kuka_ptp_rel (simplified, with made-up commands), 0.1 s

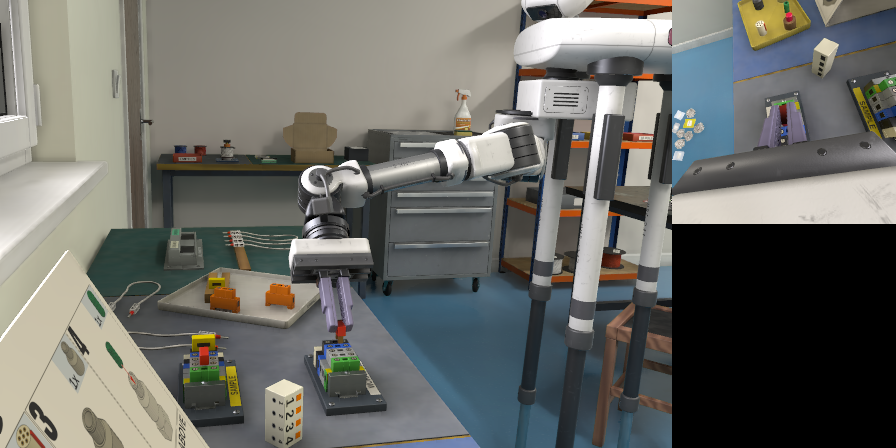R joints -79 99 108 60 123 78 -95, 617 665 96, -20 72 -66, 96 27 0, 10. Torso joints 579. Base. Camera 586 1443 396, 5 -98 -21, -100 -6 3

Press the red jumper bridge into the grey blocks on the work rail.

GRIP(0.3)
